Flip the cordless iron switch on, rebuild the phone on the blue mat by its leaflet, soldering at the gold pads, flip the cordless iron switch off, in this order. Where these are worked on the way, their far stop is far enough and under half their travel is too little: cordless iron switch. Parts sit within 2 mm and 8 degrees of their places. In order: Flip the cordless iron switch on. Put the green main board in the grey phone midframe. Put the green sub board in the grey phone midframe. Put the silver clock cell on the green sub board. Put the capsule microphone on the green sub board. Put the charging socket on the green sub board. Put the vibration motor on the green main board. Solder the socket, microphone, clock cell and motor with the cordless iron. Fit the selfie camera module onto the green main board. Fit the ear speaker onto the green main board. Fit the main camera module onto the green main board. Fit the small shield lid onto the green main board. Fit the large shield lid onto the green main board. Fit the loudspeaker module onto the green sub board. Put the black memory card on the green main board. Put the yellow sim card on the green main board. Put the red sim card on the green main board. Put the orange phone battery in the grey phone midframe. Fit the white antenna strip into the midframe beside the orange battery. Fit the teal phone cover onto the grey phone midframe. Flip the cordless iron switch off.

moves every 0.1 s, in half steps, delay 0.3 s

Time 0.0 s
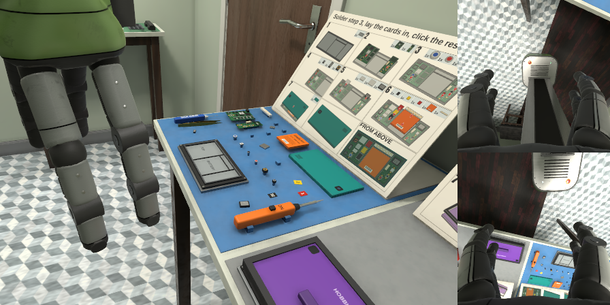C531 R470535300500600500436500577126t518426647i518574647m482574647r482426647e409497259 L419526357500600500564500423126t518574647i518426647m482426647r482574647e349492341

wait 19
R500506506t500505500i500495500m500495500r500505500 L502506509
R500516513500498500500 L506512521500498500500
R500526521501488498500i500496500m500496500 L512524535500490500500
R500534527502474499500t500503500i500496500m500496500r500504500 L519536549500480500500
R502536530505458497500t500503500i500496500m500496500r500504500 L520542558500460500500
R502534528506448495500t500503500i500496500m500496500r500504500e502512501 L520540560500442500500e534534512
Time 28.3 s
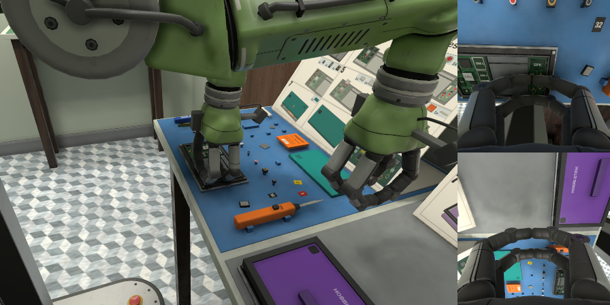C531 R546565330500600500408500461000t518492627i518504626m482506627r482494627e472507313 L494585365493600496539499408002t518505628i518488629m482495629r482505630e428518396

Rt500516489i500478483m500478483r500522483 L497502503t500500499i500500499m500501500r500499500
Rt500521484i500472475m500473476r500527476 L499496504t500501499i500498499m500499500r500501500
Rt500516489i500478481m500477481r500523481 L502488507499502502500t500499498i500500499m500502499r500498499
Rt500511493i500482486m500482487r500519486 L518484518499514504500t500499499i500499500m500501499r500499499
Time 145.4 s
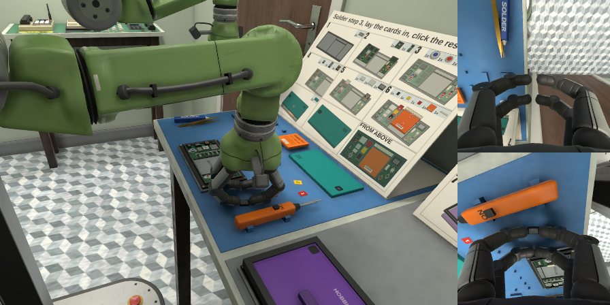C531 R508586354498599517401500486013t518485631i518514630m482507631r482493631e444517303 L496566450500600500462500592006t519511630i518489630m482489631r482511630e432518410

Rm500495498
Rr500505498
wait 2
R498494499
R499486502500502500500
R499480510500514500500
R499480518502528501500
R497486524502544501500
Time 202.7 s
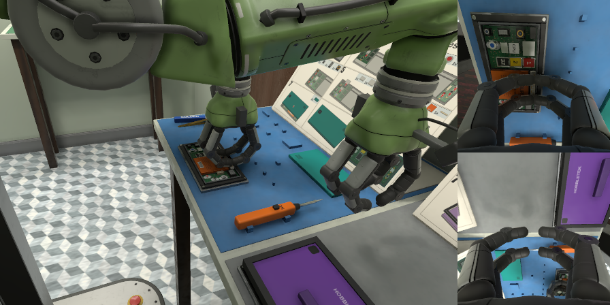C531 R547565330500600500408500460014t519485631i518515631m482514630r482485630e472509313 L502584377500600500592500539000t518506629i518494629m482494629r482506630e427521397

Lt500485490m500523484r500477483
hold
L498512501
L498504501t500491494i500517490m500517490r500484489
L498494501t500499499i500505497m500505497r500496497
L499486502t500505501i500495501m500495501r500505501
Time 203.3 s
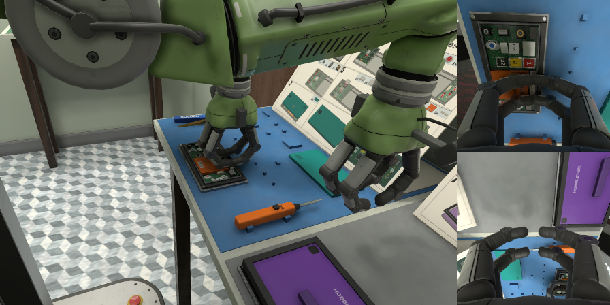C531 R547565330500600500408500460014t519485631i518515631m482514630r482485630e472509314 L502584377500600499592500539000t518505629i518495629m482495629r482505629e427521397

L506478500501504498500t500504501i500496501m500496501r500504501
L521478500501518498500t500508501i500491501m500491501r500508501
L540484499500534500500t500512501i500487501m500487501r500512500
L559490499500550500500t500516501i500483500m500483500r500516500
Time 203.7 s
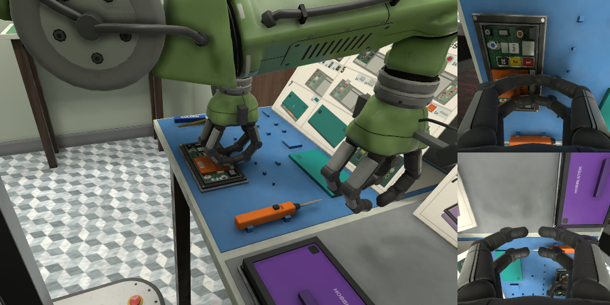C531 R547566331500600500408500460014t519485631i518515631m482514630r482485630e472509313 L502583378500600500592500539000t518508630i518493629m482493630r482508630e427521397

L568492497500560500500t500517500i500482500m500482500r500518500
L571494498501564498500t500516505i500482506m500482506r500518506
L571496498501566498500i500488506m500488506
L568496497501568498500
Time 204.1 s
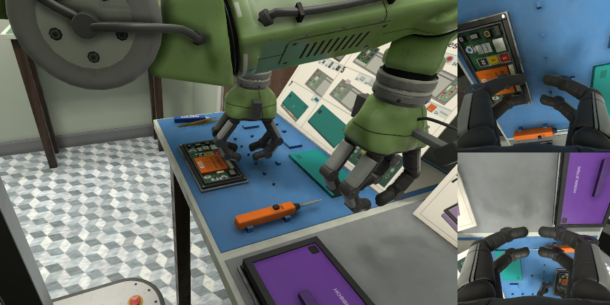C531 R547565330500600500408500460014t519485631i518515631m482514630r482485630e472509313 L511580377500600500599500511029t518523631i518478630m482478630r482521630e435519396

L565496499499566498500t500502502
L567496499499566498500
L567496499501566498500
L565498499501566498500
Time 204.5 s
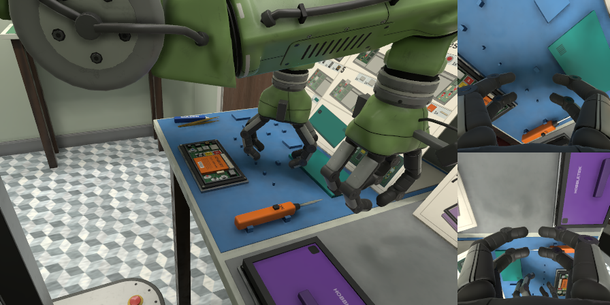C531 R547566330500600500408500460014t519485631i518515631m482514630r482485630e472509313 L527579377499600500593501464056t518536636i518464636m482464636r482536636e450514393

L563498500499566498500
L552498499499556498500
L540498499501544498500
L529498500501530498500
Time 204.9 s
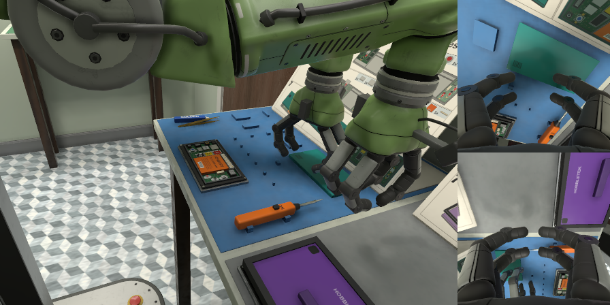C531 R547566330500600500408500460014t519485631i518515631m482514630r482485630e472509313 L541579376499600500565501424057t518536637i518464636m482464636r482536636e465506391

L518496501499518498500
L508498500
hold
hold
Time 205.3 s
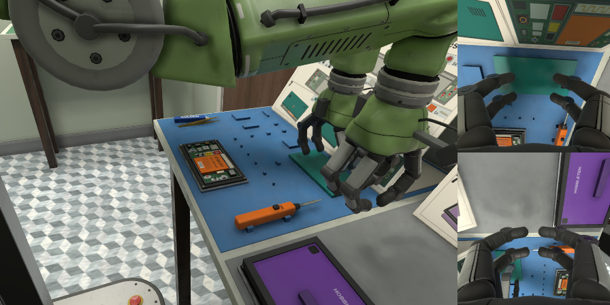C531 R547566330500600500408500460014t519485631i518515631m482514630r482485630e472509313 L550579376500600500540500409057t518537637i518464636m482464636r482536636e476497389

hold
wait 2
L495498503
hold
hold
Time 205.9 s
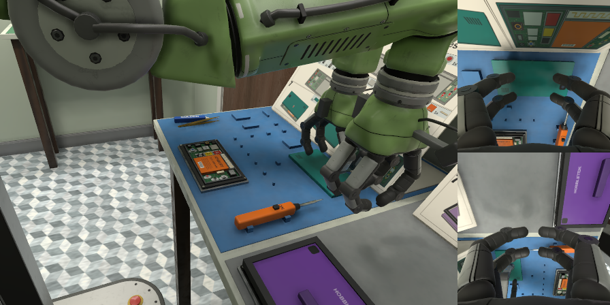C531 R547566330500600500408500460014t519485631i518515631m482514630r482485630e472509313 L551579376500600500539500408057t518537637i518464636m482464636r482536636e477496389

hold
Lt500503501i500497502m500497502r500504502
Lt500519505i500481506m500481506r500519506
Lt500543501i500457503m500457503r500543503
Lt500555491i500446494m500446494r500554494
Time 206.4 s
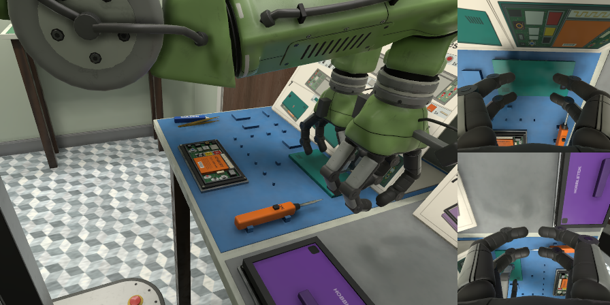C531 R547566330500600500408500460014t519485631i518515631m482514630r482485630e472509313 L551579376500600500539500408057t518537637i518464636m482464636r482536636e477497390

Lt500544485i500454487m500454487r500546487
Li500473487m500473487r500527487
hold
hold
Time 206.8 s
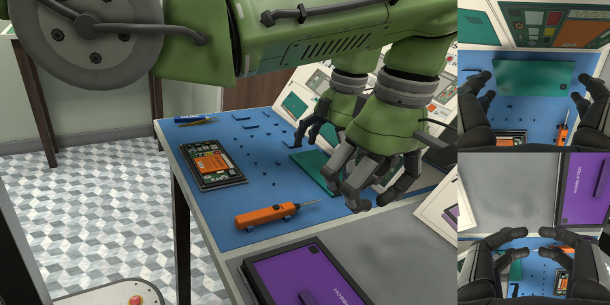C531 R547566330500600500408500460014t519485631i518515631m482514630r482485630e472509313 L551579376500600500539500408126t518578639i518425641m482425641r482575641e477497390

hold
L498500501t500494506i500507504m500507504r500493504
L498504501t500488510i500512508m500513508r500487508
L498506501t500488510i500512508m500513508r500487508
L496506501t500497501i500506503m500505503r500495503
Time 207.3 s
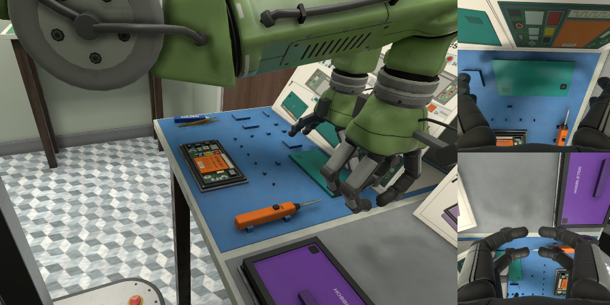C531 R547566330500600500408500460014t519485631i518515631m482514630r482485630e472509313 L551579376500600500539500408126t518600627i518400630m482399629r482601629e477497390

L496508501500500500500t500499501i500499499m500502502
L496508501t500498502i500501501m500502502r500498502
L498508499t500497502i500506504m500505503r500495503
L498508499500500500500t500499501i500503502m500502501r500498502
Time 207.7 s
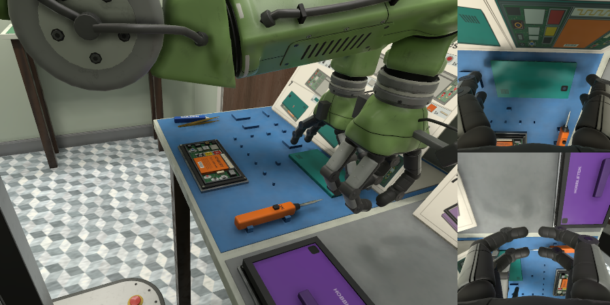C531 R547566330500600500408500460014t519485631i518515631m482514630r482485630e472509313 L551581376500600500539500408126t518590636i518412637m482411637r482589637e477496389

L498508501t500499500
L496510501
L498510501
L496510501
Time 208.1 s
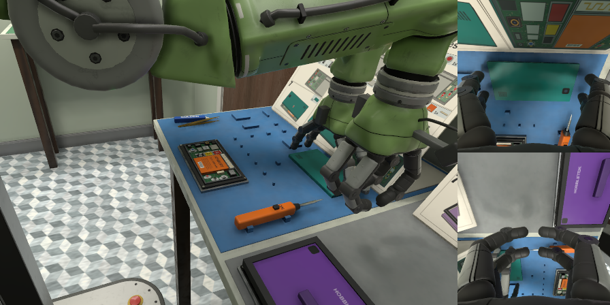C531 R547566330500600500408500460014t519485631i518515631m482514630r482485630e472509313 L551583376500600500539500408126t518588638i518414639m482414639r482587639e479495389

L498504501
hold
hold
Lt500500501i500503502m500502502r500495503
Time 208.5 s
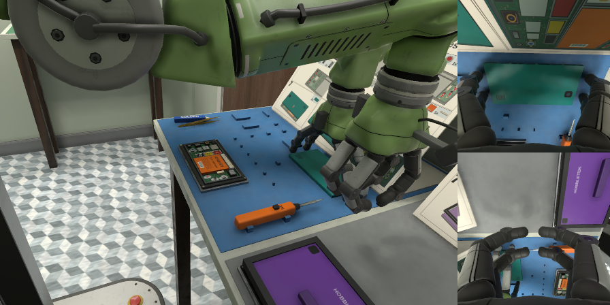C531 R547566330500600500408500460014t519485631i518515631m482514630r482485630e472509313 L551586376500600500539500408126t518587638i518413638m482413638r482588638e480494389

Lt500497502i500505503m500505503r500493504
Lt500497503m500505504
Lt500496503i500505503m500506504r500493504
Lt500496503i500505503m500507504
Lt500494503i500505503m500509505r500494504
Lt500494503i500505503r500493504
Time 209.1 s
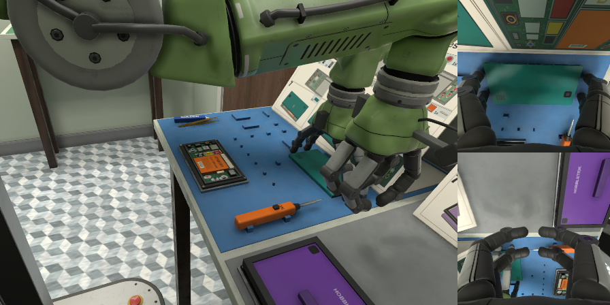C531 R547566330500600500408500460014t519485631i518515631m482514630r482485630e472509313 L551585376500600500539500408126t518585640i518414640m482414640r482585640e480494389

L495504503i500505503r500492504
Li500505504m500509505r500491505
Lt500496503i500506504m500509505
Li500508504m500510504r500491504
Lt500495502i500511504m500512504r500489503
Lt500494503r500489504
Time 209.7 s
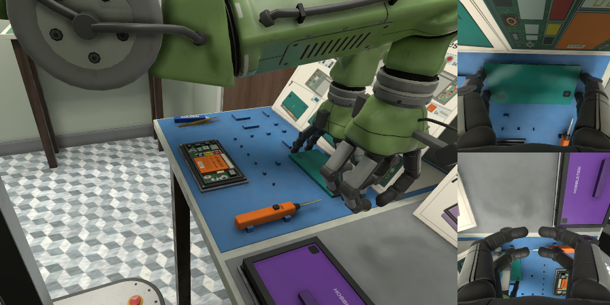C531 R547566330500600500408500460014t519485631i518515631m482514630r482485630e472509313 L551585376500600500539500408126t518582642i518417642m482416642r482582643e480494389

Li500508504m500502501r500498501
Lt500499500i500503502m500502501
Lt500495501i500509503m500508503r500492503
Lt500492503i500515506m500515506r500486505
Lt500490504i500518506m500516506r500484505
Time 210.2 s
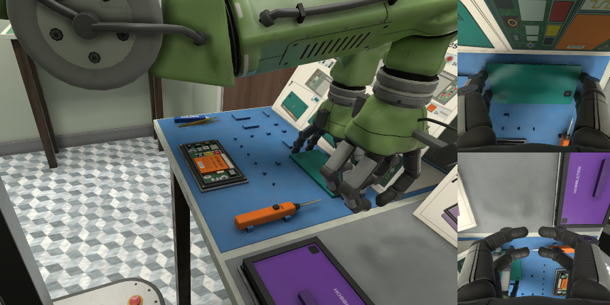C531 R547566330500600500408500460014t519485631i518515631m482514630r482485630e472509313 L551585376500600500539500408126t518581644i518419643m482419643r482580643e480494389

Lm500516506
hold
Li500516506
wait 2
L493502502
L493496502
L493490502
L491484502500498500500
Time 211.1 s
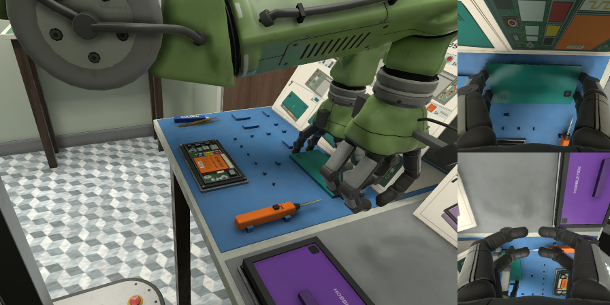C531 R547566330500600500408500460014t519485631i518515631m482514630r482485630e472509313 L551584376500600500539500408126t518579644i518421644m482420643r482579643e480494389

L480482503500486500500
L470484502500472500500
L464488502500458500500
L466492502500450500500
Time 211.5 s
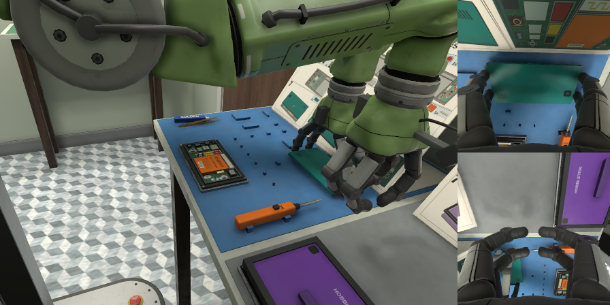C531 R547566330500600500408500460014t519485631i518515631m482514630r482485630e472509313 L550582376500600500540500409126t518579644i518421644m482421644r482579643e478496389

L465496504500446500500
L468496503500446500500m500514505r500484506
L466496502499446502500
L466496502499446502500
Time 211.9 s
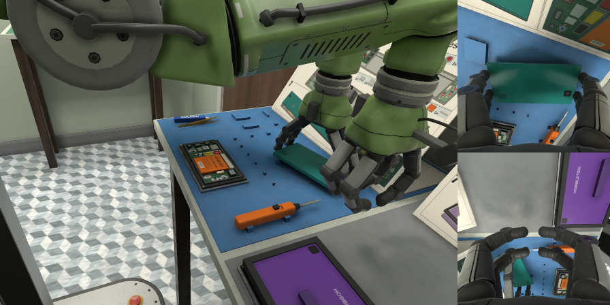C531 R547565330500600500408500460014t519485631i518515631m482514630r482485630e472509313 L543580377500600500567500426126t518579644i518421644m482421644r482579643e469503390

L465496504500446500500
L465496504500446500500
L466498502499446502500
L466498502499446502500
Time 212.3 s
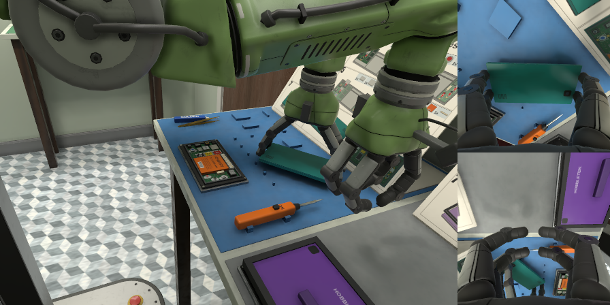C531 R547566330500600500408500460014t519485631i518515631m482514630r482485630e472509313 L538580377500600500589500453126t518579644i518421644m482421644r482579644e462508392

L466498502500446500500
L466496502500446500500
L468496503500446500500
L468498503501446502500
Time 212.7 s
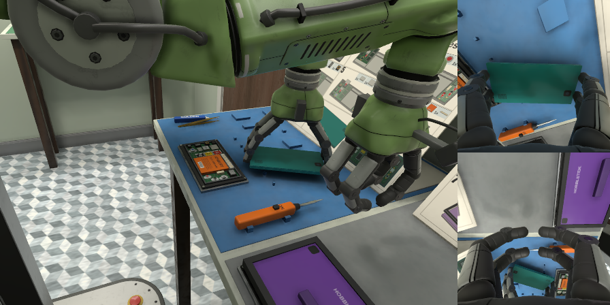C531 R547566330500600500408500460014t519485631i518515631m482514630r482485630e472509313 L530579378500600500600500497126t518579644i518421644m482421644r482579644e455512393

L466498502499446502500
L468498503500446500500
L467498505500446500500
L467496505500446500500
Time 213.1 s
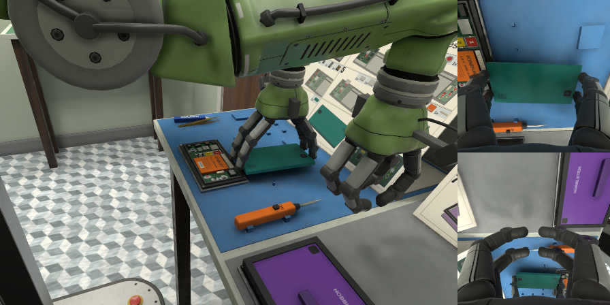C531 R547566330500600500408500460014t519485631i518515631m482514630r482485630e472509313 L523579378500600500593500536126t518579644i518421644m482421644r482579644e448515394

L466496502499446502500
L466498502499446502500
L468498503500446500500
L470498503500446500500
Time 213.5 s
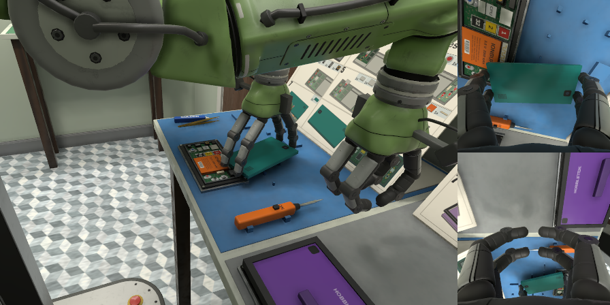C531 R547566330500600500408500460014t519485631i518515631m482514630r482485630e472509313 L517578379500600500572500570126t518579644i518421644m482421644r482579644e442517395

L468498501500446500500
L468498501499446502500
L468498503499446502500
L470498503500446500500
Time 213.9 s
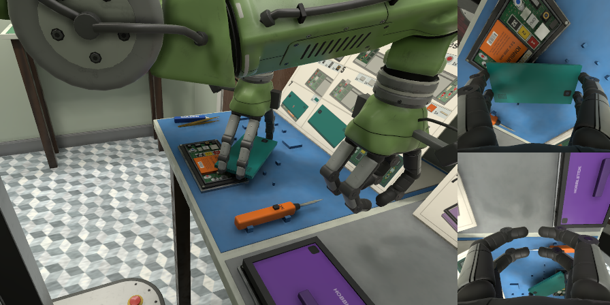C531 R547566330500600500408500460014t519485631i518515631m482514630r482485630e472509313 L511578379500600500538500592126t518579644i518421644m482421644r482579644e436519396

L470498502500446500500
L468498501500446500500
L472498502500452500500
L474498503499458502500
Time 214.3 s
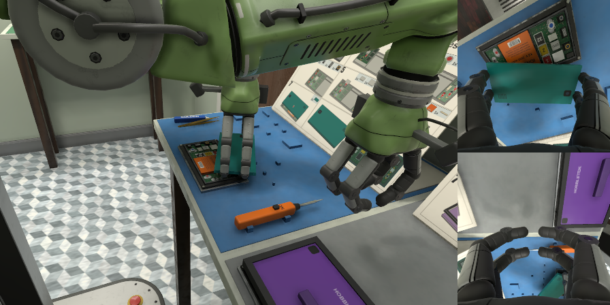C531 R547566330500600500408500460014t519485631i518515631m482514630r482485630e472509313 L504578380500600500499500600126t518579644i518421644m482421644r482579644e430521397

L480498503499470502500
L483498501500482500500i500514505m500513505r500483506
L489500501
hold
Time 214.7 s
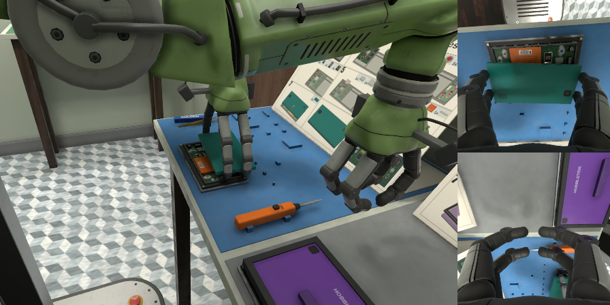C531 R547566330500600500408500460014t519485631i518515631m482514630r482485630e472509313 L499577380500600499466500594126t518579644i518421644m482421644r482579644e425522398

hold
hold
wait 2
L500500500
hold
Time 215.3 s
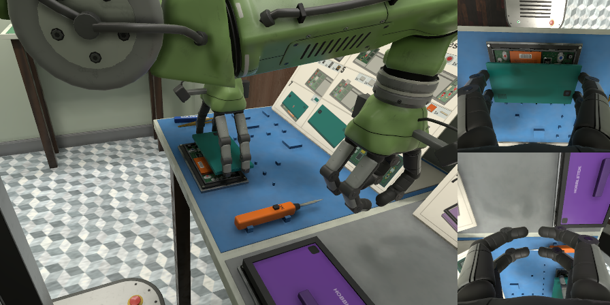C531 R547566330500600500408500460014t519485631i518515631m482514630r482485630e472509313 L497577380500600500462500592126t518579644i518421644m482421644r482578644e423522399

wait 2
L489498497
L479500492
L476502491
L477506493
L485508495
